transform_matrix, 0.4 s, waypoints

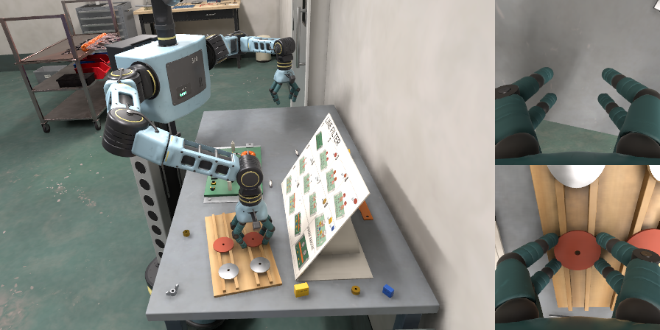R 511 -299 25, 0 0 -100, -78 -63 0, 43, tips 18 -30 131, 19 29 131, -19 30 131, -19 -29 131. L 299 401 150, 0 0 -100, -69 -73 0, 56, tips 18 36 131, 19 -36 131, -19 -36 131, -19 35 131. Base. Camera 882 -922 713, -44 73 -53, 87 48 -6
right matrix: 0.626 -0.780 -0.002 0.511 -0.780 -0.626 -0.002 -0.299 0.000 0.002 -1.000 0.025; gripper: 0.043; thumb: 0.018 -0.030 0.131; index: 0.019 0.029 0.131; middle: -0.019 0.030 0.131; ring: -0.019 -0.029 0.131
left matrix: 0.728 -0.685 -0.004 0.299 -0.685 -0.728 0.002 0.401 -0.004 0.001 -1.000 0.150; gripper: 0.056; thumb: 0.018 0.036 0.131; index: 0.019 -0.036 0.131; middle: -0.019 -0.036 0.131; ring: -0.019 0.035 0.131
base: 0.000 0.000 0.000

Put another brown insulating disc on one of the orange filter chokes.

right matrix: 0.634 -0.774 -0.004 0.494 -0.774 -0.634 0.002 -0.270 -0.004 0.002 -1.000 0.073; gripper: 0.028; thumb: 0.018 -0.024 0.130; index: 0.019 0.022 0.129; middle: -0.019 0.021 0.130; ring: -0.019 -0.022 0.129
left index: 0.019 -0.037 0.131
base: 0.000 0.001 0.000
